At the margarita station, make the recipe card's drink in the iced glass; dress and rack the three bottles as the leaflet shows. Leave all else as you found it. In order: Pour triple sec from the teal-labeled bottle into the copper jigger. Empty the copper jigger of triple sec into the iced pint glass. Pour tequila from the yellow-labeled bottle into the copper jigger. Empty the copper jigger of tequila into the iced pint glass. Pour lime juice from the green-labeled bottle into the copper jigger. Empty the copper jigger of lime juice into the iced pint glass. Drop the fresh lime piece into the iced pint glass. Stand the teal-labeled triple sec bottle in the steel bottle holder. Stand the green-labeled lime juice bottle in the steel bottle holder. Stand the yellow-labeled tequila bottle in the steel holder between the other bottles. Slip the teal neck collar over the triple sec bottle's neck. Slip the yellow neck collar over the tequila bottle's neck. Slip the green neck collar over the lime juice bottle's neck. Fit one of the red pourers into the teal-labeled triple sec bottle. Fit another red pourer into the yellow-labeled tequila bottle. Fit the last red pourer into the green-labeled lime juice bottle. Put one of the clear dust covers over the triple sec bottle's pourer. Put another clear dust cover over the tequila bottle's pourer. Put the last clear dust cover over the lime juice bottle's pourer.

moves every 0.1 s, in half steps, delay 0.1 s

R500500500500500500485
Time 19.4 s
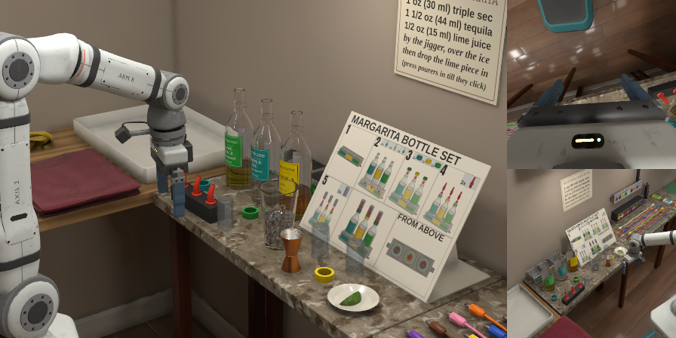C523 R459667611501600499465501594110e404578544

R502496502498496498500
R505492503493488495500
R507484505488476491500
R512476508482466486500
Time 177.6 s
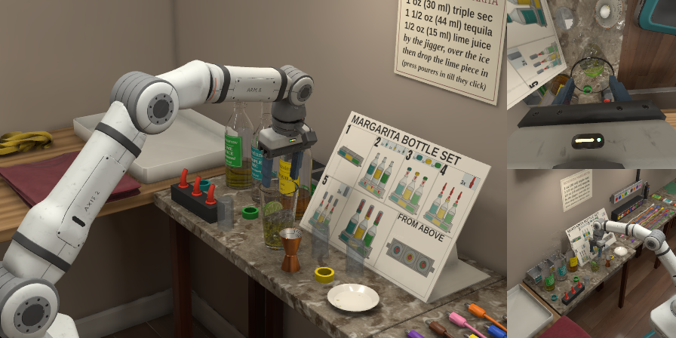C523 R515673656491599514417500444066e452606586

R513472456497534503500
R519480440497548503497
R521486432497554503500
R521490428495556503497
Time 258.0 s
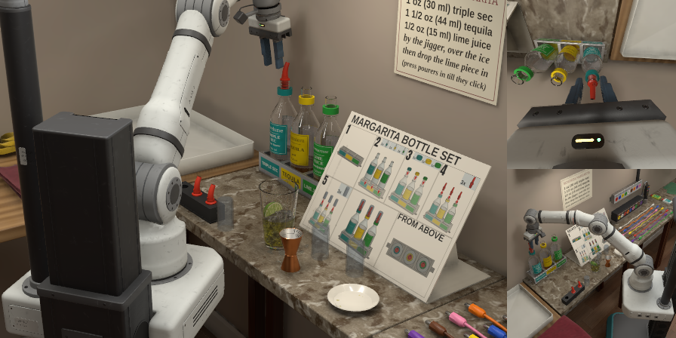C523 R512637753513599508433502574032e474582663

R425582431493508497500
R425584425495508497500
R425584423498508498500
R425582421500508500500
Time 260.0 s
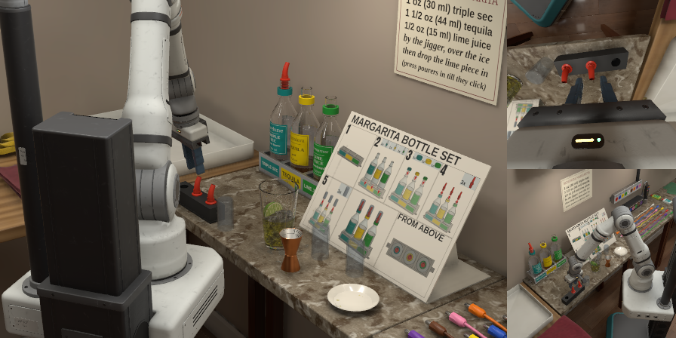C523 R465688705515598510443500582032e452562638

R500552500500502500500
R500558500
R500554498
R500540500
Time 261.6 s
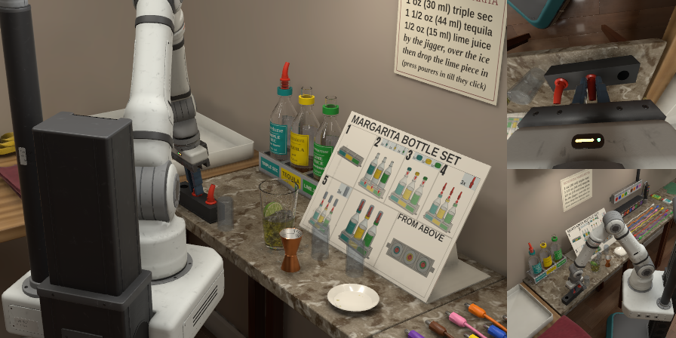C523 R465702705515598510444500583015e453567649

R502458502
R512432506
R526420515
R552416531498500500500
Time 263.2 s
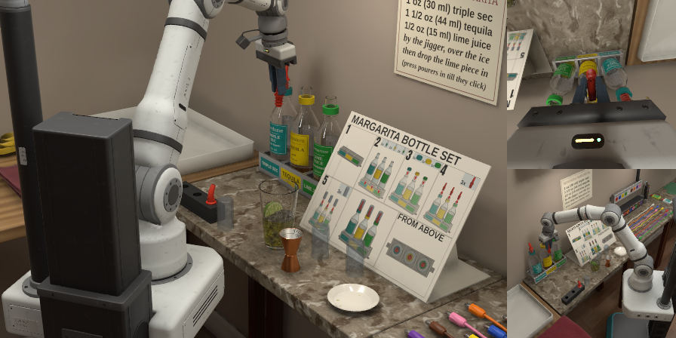C523 R519644735510599510445497583015e472569646

R578430538501498494500
R563452527498498490500
R543468517
R520484508499500494500
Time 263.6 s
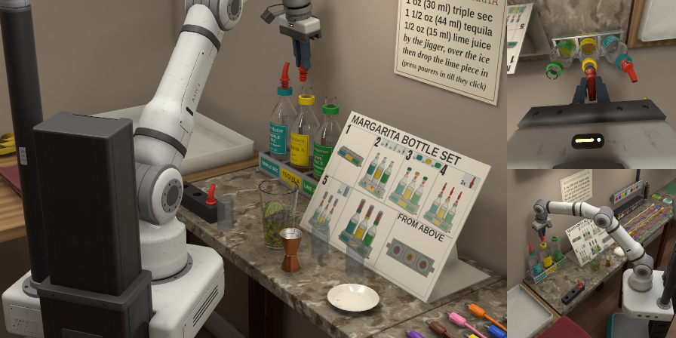C523 R533632741513599510444499583015e480576654

R507494503500500498500
hold
hold
R500516500
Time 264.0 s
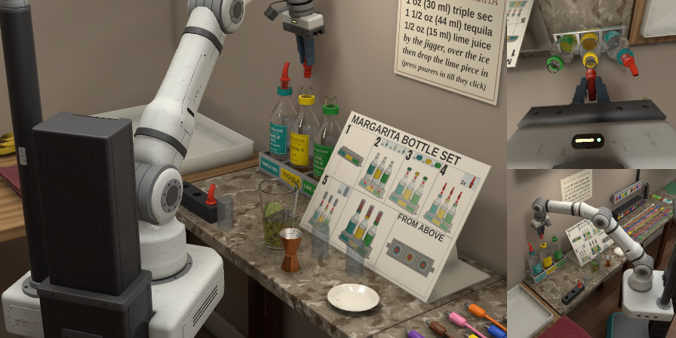C523 R535630742514598510444500583015e482578655

R500530500
R500540500498500502500
R500542500
R500538500
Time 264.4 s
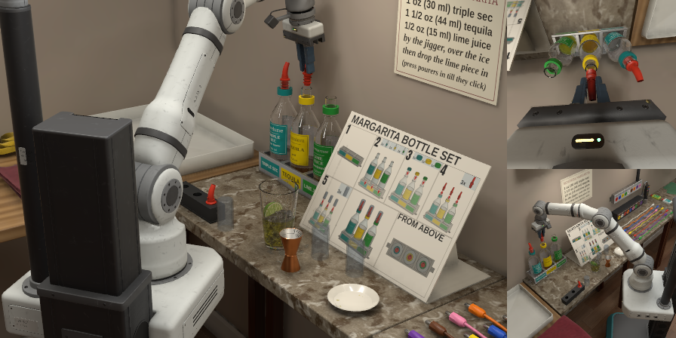C523 R535636742513599509444500583015e482579656

R500532498
R500520498
hold
hold
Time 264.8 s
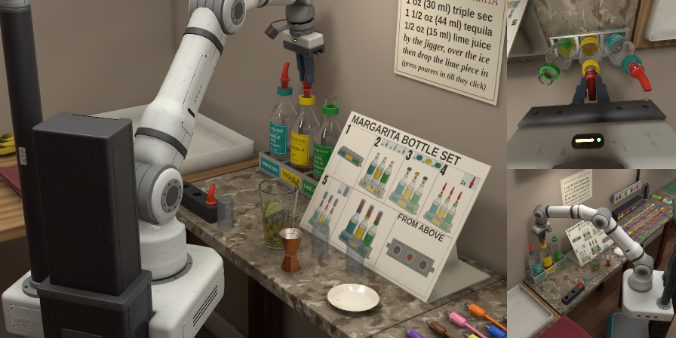C523 R535642742513599509444500583016e482579656

hold
hold
R502512500
R502524500
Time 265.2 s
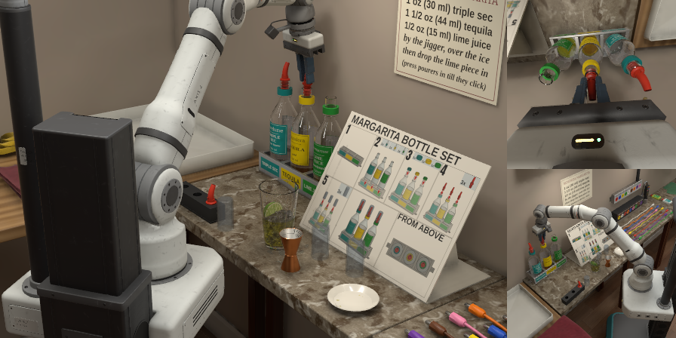C523 R535642742513599509444500583015e482579656

R500528500
R500526500
R500532500500500500500
R500540502
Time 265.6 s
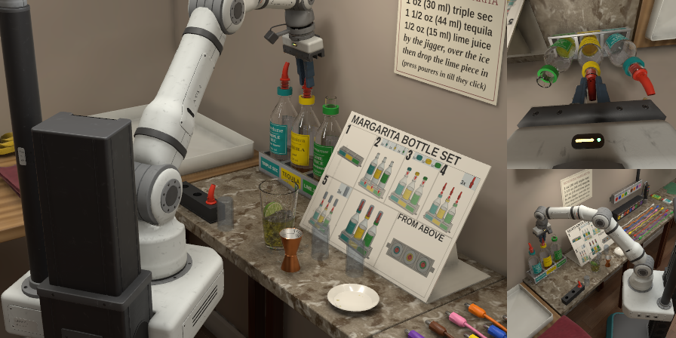C523 R535645742514598511444499583015e482579656

hold
hold
hold
R500516500
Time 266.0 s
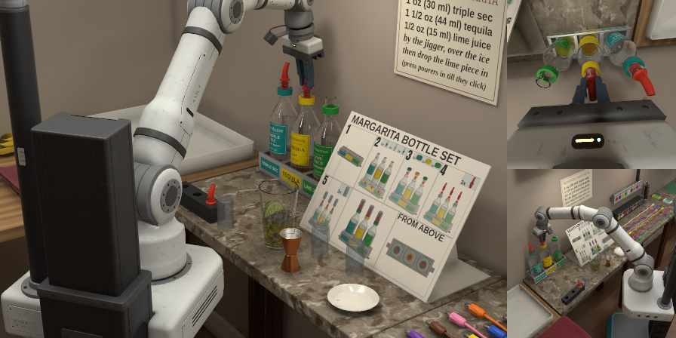C523 R535645742515598512444499583016e482578656

R500496500
R500492500
hold
R500492498
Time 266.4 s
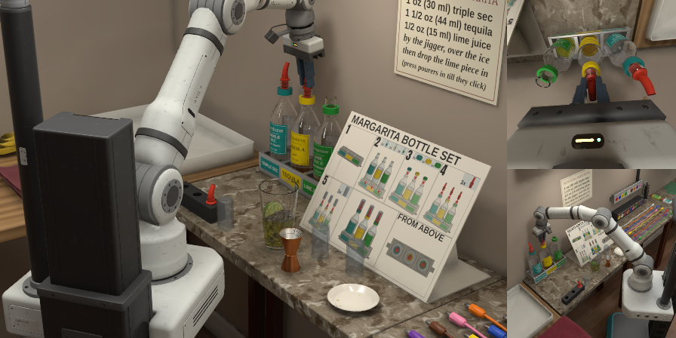C523 R535645742513599510444499583016e482579656

hold
hold
hold
R500498498
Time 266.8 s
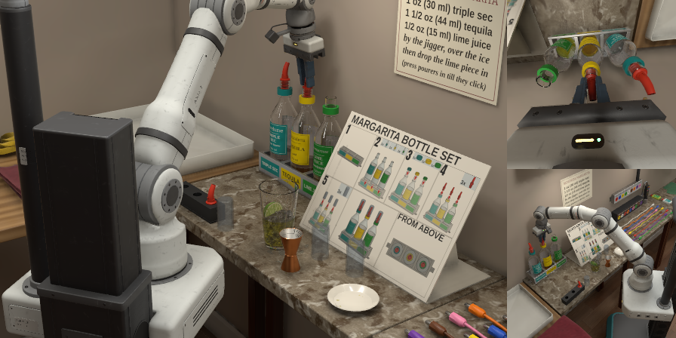C523 R535645742513599510444499583016e482579656

hold
hold
hold
R500496498500500500517
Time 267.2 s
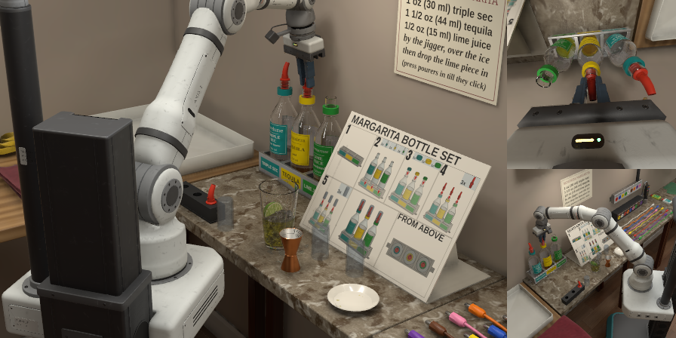C523 R535645742513599510444499583016e482579656

hold
hold
hold
R498502500
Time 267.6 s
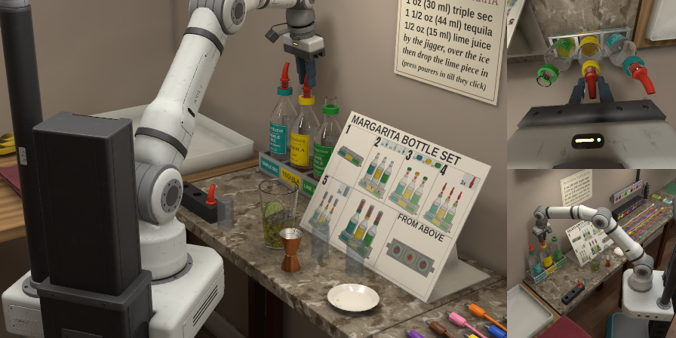C523 R535644742513599510444499583024e482579656

hold
hold
hold
R500478500
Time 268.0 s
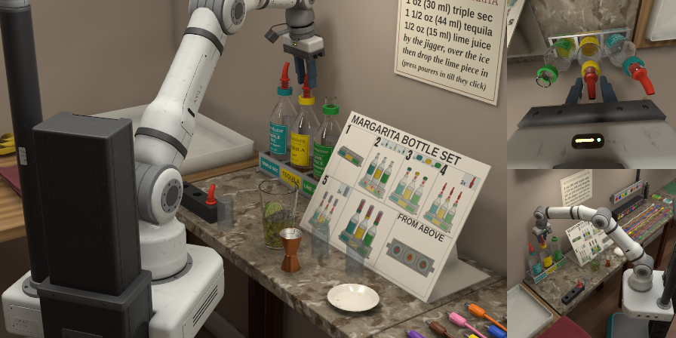C523 R535644742513599510444499583033e482579656

R500456498
R490438492500502500500
R476442483500506500500
R447474465498512500500
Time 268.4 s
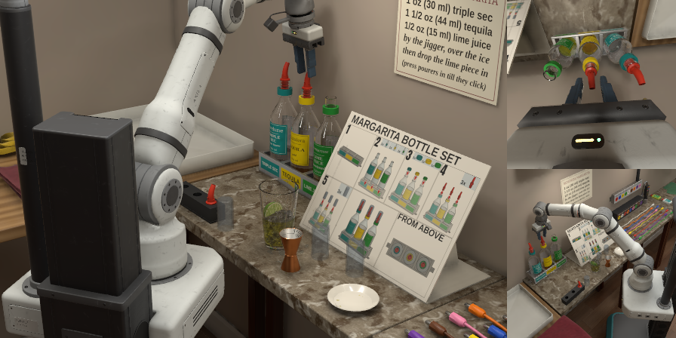C523 R534636741513599510445499583033e482578655

R423516448496518501500
R412552436494522499500
R413568434494524499500
R418578435496522499500
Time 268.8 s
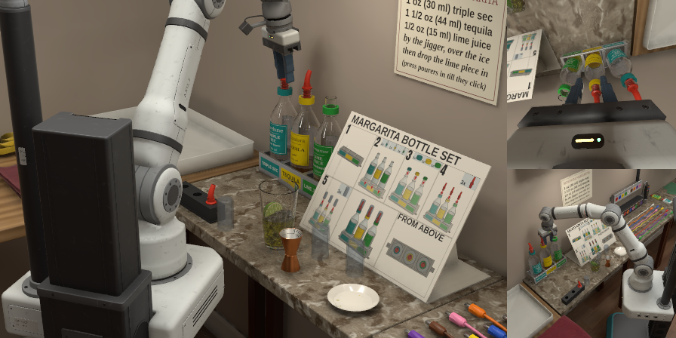C523 R519640731515599505456502590033e473569646

R422580436498522498500
R424582435498522498500
R424582435498520498500
R423582433500518498500
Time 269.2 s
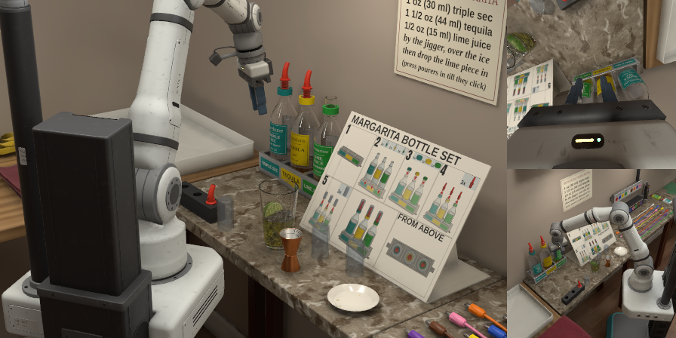C523 R503657717517599501470504595033e465563638

R423582433502518498500
R425582433502518500500
R426580435502518502500
R430576436504516501500
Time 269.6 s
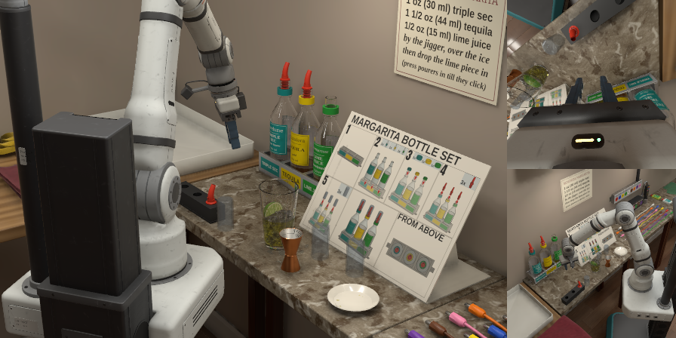C523 R489672706518598501481503598033e459560633

R435568441504514501500
R451550456502512502500
R469534472500508502500
R485516487
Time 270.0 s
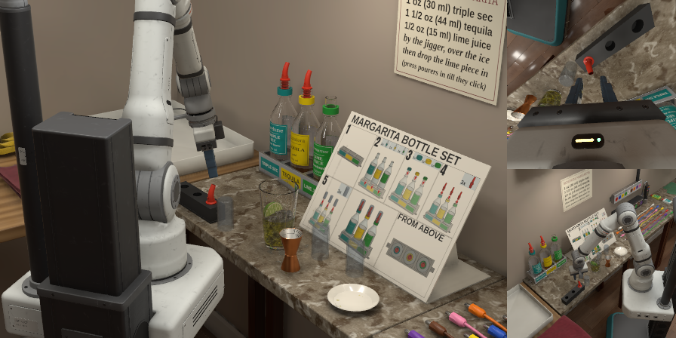C523 R476686694518598501491500600033e455559632

hold
hold
hold
hold
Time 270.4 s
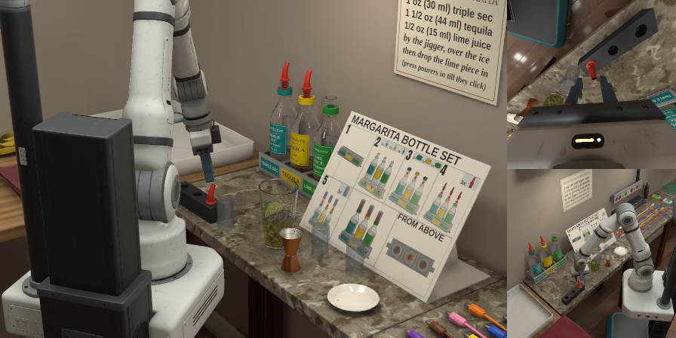C523 R474688692517598501493500600033e455560633

R500500500
R500508500
R500524500
R502542500
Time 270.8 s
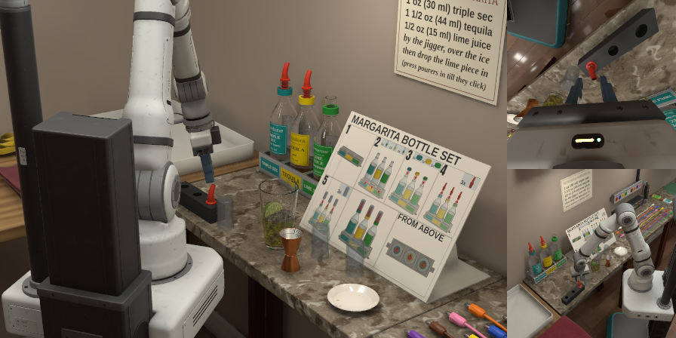C523 R474689692517598501493500600033e455560633

R502556500
R500558500
R500548500
R500530500
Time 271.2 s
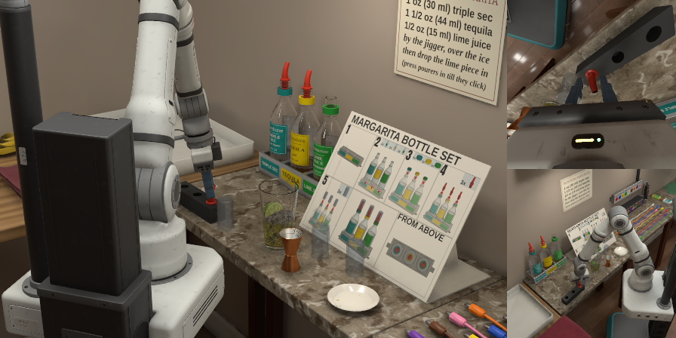C523 R475700692517599501493500600033e456564642

R500514500
hold
hold
R500498500500500500468
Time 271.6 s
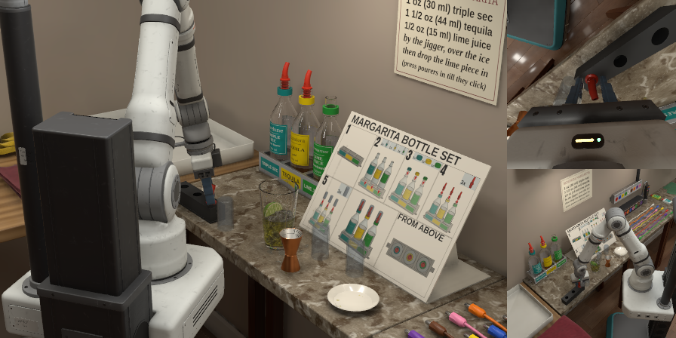C523 R474703693517599501493500600033e457565645

hold
hold
hold
hold
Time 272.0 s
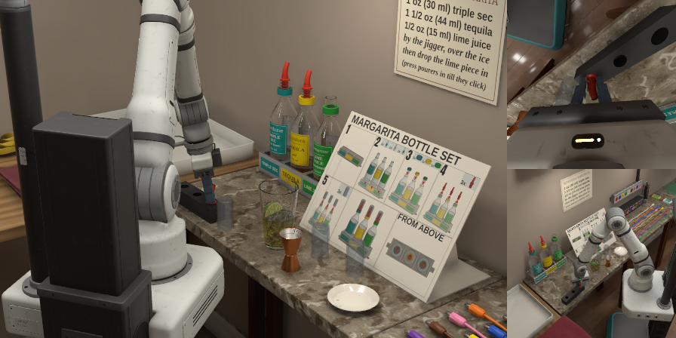C523 R475702693517599501493500600017e457565645

hold
hold
hold
hold
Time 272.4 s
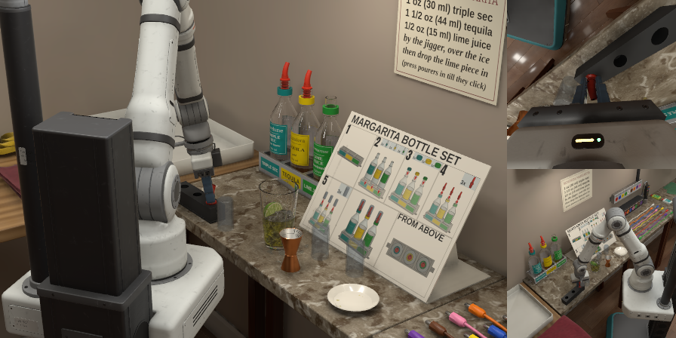C523 R475702693517599501493500600016e457565645

hold
R500482500
R502460502
R512432506
